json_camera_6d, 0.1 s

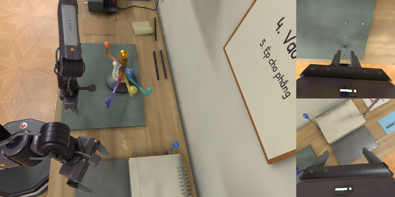R -159 223 664, 30 61 73, -32 79 -52, 110. L -334 34 980, -16 50 85, 8 87 -49, 30. Base. Camera 984, 16 -50 -85
{"right": {"position": [-0.159, 0.223, 0.664], "rotation": [0.899, 0.073, -0.432, -0.316, 0.790, -0.525], "gripper": 0.110}, "left": {"position": [-0.334, 0.034, 0.980], "rotation": [0.984, 0.011, 0.180, 0.081, 0.866, -0.493], "gripper": 0.030}, "base": [0.000, 0.000, 0.000]}

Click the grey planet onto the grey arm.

{"right": {"position": [-0.159, 0.224, 0.664], "rotation": [0.899, 0.072, -0.432, -0.316, 0.790, -0.525], "gripper": 0.110}, "left": {"position": [-0.337, 0.043, 1.002], "rotation": [0.984, 0.011, 0.181, 0.081, 0.867, -0.492], "gripper": 0.030}, "base": [0.000, 0.000, 0.000]}
